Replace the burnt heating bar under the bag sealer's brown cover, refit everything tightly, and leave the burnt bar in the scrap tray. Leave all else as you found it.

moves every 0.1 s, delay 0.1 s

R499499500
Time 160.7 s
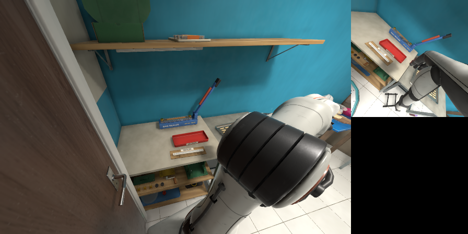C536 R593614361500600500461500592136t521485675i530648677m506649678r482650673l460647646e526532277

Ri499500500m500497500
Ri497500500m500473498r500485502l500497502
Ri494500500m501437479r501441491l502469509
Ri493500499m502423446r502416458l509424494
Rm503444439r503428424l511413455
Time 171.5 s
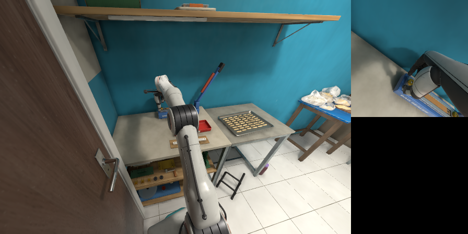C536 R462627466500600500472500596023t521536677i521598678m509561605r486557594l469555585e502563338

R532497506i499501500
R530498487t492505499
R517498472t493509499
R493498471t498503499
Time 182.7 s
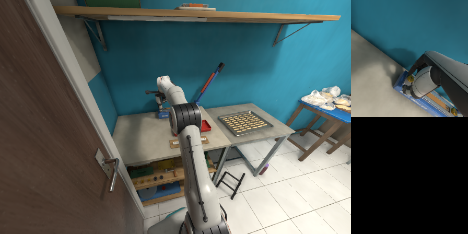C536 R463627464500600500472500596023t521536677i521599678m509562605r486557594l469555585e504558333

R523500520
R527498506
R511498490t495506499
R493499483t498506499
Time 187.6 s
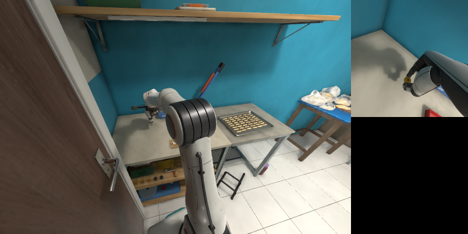C536 R451635428500600501472499596008t522545676i523586678m509563590r486560580l469560572e504539305

R496524487
R499519496
R500511499499500500500
hold
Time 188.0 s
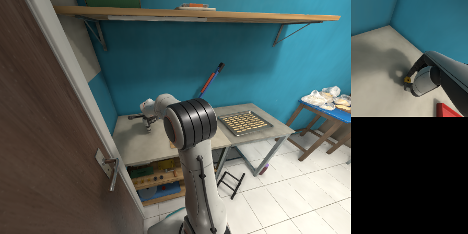C536 R447645418500600500472500596008t522545676i523586678m509563590r486560580l469560572e503539304

hold
hold
hold
hold
R501499500
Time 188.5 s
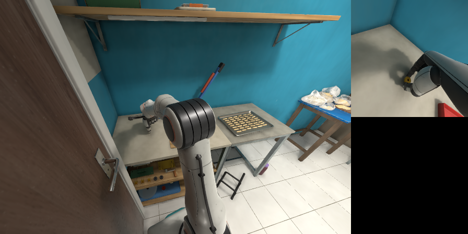C536 R447647419500600499472501596008t522545676i523586678m509563590r486560580l469560572e503539305

Rt504523493i503479493m500501499r499501499
hold
hold
Rt501511497i502489497
Rt498500500i500499500m500499501r501500500
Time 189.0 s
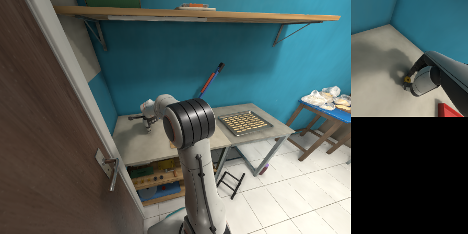C536 R447647419500600499472501596008t523546676i522586678m509564589r485561579l469560572e503539305

Rt499499500i500501500
Rt499498500
Rt500498499i500501499
Rt500497500i500502500r499500500
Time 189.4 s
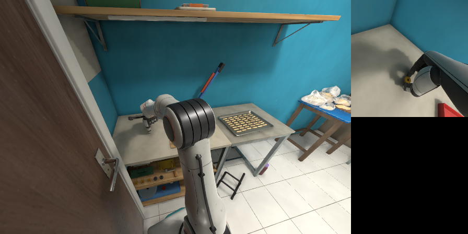C536 R447647419500600499472501596011t522543677i522588678m510563590r486561579l469560572e503539305

Rt500491500i500510500m500500503r499498505l501498505
Rt499492500i499510500m500499510l500498504
Rm499500508r500496506l501497508
Rm499500509r500499507l500499505
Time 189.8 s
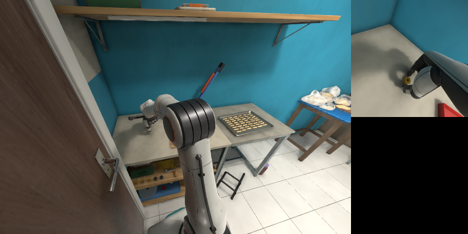C536 R447647419500600499472501596020t522537677i522594678m510563591r486559582l469558575e503539305

Rm499499507r500499506l500501504
Rr500501505l501500502
Rm500500503r500500503l501500502
Rm500501502r500500503
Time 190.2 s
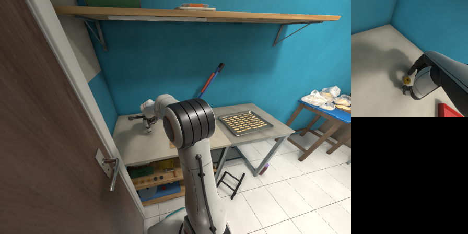C536 R447647419500600499472501596025t521534676i522600678m509561604r486557591l469557581e503539305

Rl500499502
hold
Rl501499501
R501493499t500501500i500498500
R501483499t501508499i501491499m500500498r500500498l501500499
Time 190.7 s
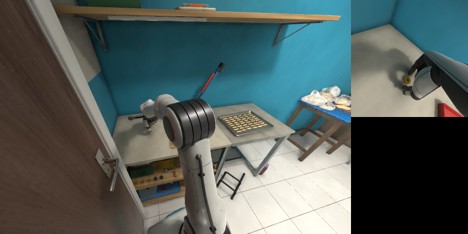C536 R447647419500600499472501596026t521534676i522600678m509562605r486557594l470556584e503539305

R506474503t500502500i500498500m500500501r500500501l500500501
R515470510500501499500t501510498i501491498m500500498r500500498l500500499
R525473518501501498500t499497501i499503501m500500501r500500501l500500501
R534482525501501497500m500500501
